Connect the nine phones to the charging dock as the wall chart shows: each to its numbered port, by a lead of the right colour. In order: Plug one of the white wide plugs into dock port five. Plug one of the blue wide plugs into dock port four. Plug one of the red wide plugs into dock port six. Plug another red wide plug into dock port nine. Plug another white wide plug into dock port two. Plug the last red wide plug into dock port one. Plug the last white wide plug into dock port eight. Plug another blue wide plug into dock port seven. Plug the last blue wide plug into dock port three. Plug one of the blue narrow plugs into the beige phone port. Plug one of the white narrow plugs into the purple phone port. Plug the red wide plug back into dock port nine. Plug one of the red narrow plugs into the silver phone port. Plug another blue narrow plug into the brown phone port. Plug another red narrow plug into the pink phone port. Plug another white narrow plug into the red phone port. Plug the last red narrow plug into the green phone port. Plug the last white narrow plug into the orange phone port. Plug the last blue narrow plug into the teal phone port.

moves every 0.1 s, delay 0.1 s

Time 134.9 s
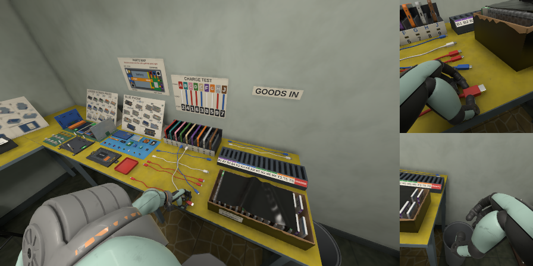C537 R618613246460582541571499570014t514521591i514558591m506537562e590604149 L485667331553582479463500407004t515473590i516449591m505464559e411613262 E544535

L495482502t501494497i501508496
L493482503m500500497
L494486503i501508496
L497493501m500500498
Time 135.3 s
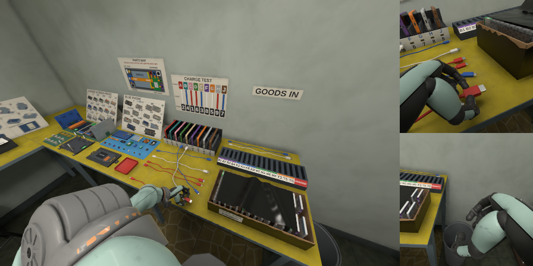C537 R618613246460582541571499570014t514521591i514558591m506537562e590604149 L483660332553582479463500407005t515474590i516449592m505463556e408610262 E544535

hold
hold
Lt500493497m500499499
hold
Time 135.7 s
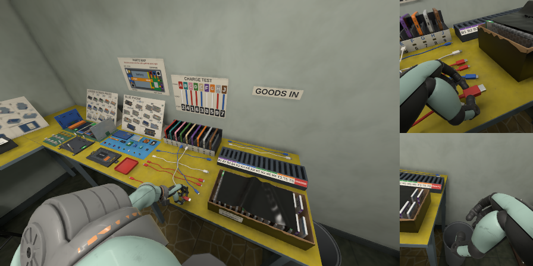C537 R618613246460582541572499570014t514521591i514558591m506537562e590604149 L482658332553582479463500407005t515474590i516450591m505463554e407609262 E544535

L500499501
hold
L500499501
hold
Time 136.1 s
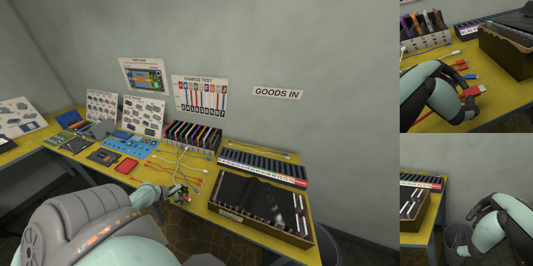C537 R618613246460582541572499570014t514521591i514558591m506537562e590604149 L482658333553582479463500407005t515474590i516450592m505462553e407609263 E544535

hold
L500492509500495500500
L499486519500490500500
L498489526500486500500e517516498
L498494530500483499500e524521498
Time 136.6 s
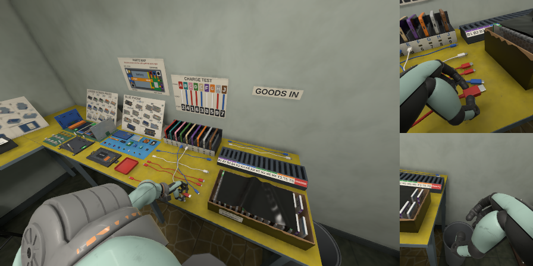C537 R618613246460582542572499570014t514521591i514558591m506537562e591604149 L482655338555582484472500404005t515474590i516450592m505462553e411613263 E544535

L498497532500482499500t500492496i501508495e528522500
L498499532501481499500t501490495i502510494e531522502
L498501532501481499500t501488494i502512493e533521503
L498502532500482499500t501486493i502513492e534520507
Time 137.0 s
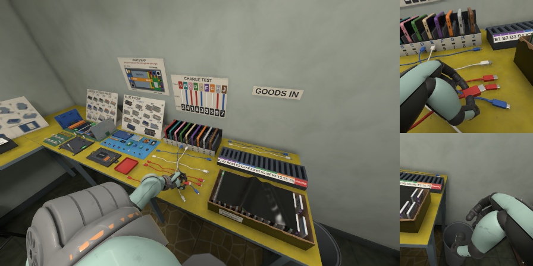C537 R618613246460582541572499570014t514521591i514558591m506537562e590604149 L481654353559581500499500400005t515474590i516450591m505462553e423622264 E544535

L498503532500482500500t501485492i502515490e528515512
L499503532501481500500t502483491i503516489e520511516
L499503532501481499500i500516489e518509518
L498503532501481499500t503482491i502517489e518508520
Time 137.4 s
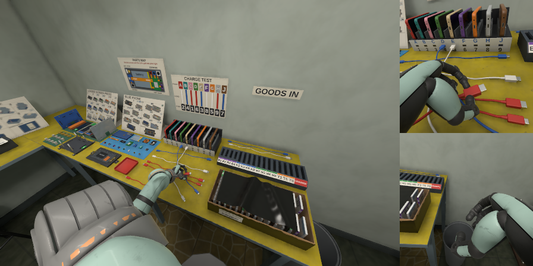C537 R618613246460582541572500570014t514521591i514558591m506537562e590604149 L480655367558580516526500404005t514474590i516450592m505462553e433627271 E544535

L498502533501481500500t503482490e519507521
L499502533501482500500e524507522
L499502532501482500500e525506522
L499502532501481500500e522503525
